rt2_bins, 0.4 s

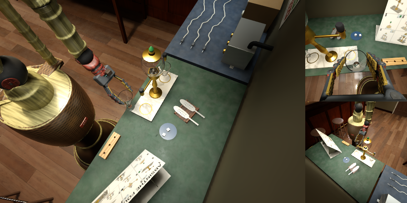R 364 204 1031, 64 -10 -76, -14 -99 1, 73. Base. Camera 727 -133 1862, -23 39 -89, 92 40 -6

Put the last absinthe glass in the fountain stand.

0 157 150 118 127 127 128 131 128 128 128
